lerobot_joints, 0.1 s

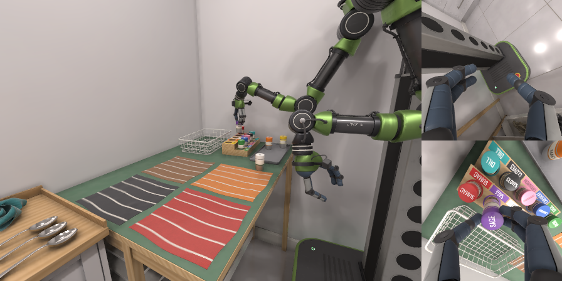R joints -2 21 96 -28 -87 -140, 621 -256 930, -1 0 -100, -71 70 1, 30, tips 0 -25 145, 12 21 146, -12 23 147. L joints 7 -34 127 -15 -98 -150, 148 239 808, -60 -22 -77, 51 64 -58, 53, tips 0 35 146, 12 -34 146, -12 -34 146. Torso joints 632. Base. Camera 217 912 1127, 45 -86 -25, -89 -45 -4
{"right_j1.pos": -1.6, "right_j2.pos": 20.6, "right_j3.pos": 95.9, "right_j4.pos": -27.5, "right_j5.pos": -87.0, "right_j6.pos": -139.7, "right_grip.pos": 24, "right_thumb_x.pos": 0.0, "right_thumb_y.pos": -24.5, "right_thumb_z.pos": 144.9, "right_index_x.pos": 11.5, "right_index_y.pos": 21.2, "right_index_z.pos": 146.2, "right_middle_x.pos": -11.5, "right_middle_y.pos": 23.4, "right_middle_z.pos": 146.7, "left_j1.pos": 7.5, "left_j2.pos": -34.0, "left_j3.pos": 126.8, "left_j4.pos": -15.0, "left_j5.pos": -98.1, "left_j6.pos": -149.5, "left_grip.pos": 42, "left_thumb_x.pos": 0.0, "left_thumb_y.pos": 35.2, "left_thumb_z.pos": 145.5, "left_index_x.pos": 11.5, "left_index_y.pos": -34.5, "left_index_z.pos": 146.4, "left_middle_x.pos": -11.5, "left_middle_y.pos": -34.5, "left_middle_z.pos": 146.4, "t1.pos": 632.1, "forward.pos": 0.0, "left.pos": 0.0, "turn_left.pos": 0.0}

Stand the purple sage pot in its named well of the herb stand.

{"right_j1.pos": -1.6, "right_j2.pos": 20.0, "right_j3.pos": 95.3, "right_j4.pos": -27.8, "right_j5.pos": -85.8, "right_j6.pos": -138.6, "right_grip.pos": 12, "right_thumb_x.pos": 0.0, "right_thumb_y.pos": -14.6, "right_thumb_z.pos": 142.0, "right_index_x.pos": 11.5, "right_index_y.pos": 14.5, "right_index_z.pos": 144.4, "right_middle_x.pos": -11.5, "right_middle_y.pos": 13.5, "right_middle_z.pos": 143.7, "left_j1.pos": 7.5, "left_j2.pos": -34.0, "left_j3.pos": 126.7, "left_j4.pos": -15.0, "left_j5.pos": -98.1, "left_j6.pos": -149.5, "left_grip.pos": 42, "left_thumb_x.pos": 0.0, "left_thumb_y.pos": 34.8, "left_thumb_z.pos": 145.7, "left_index_x.pos": 11.5, "left_index_y.pos": -34.8, "left_index_z.pos": 146.5, "left_middle_x.pos": -11.5, "left_middle_y.pos": -34.8, "left_middle_z.pos": 146.5, "t1.pos": 632.2, "forward.pos": 0.0, "left.pos": 0.0, "turn_left.pos": 0.0}
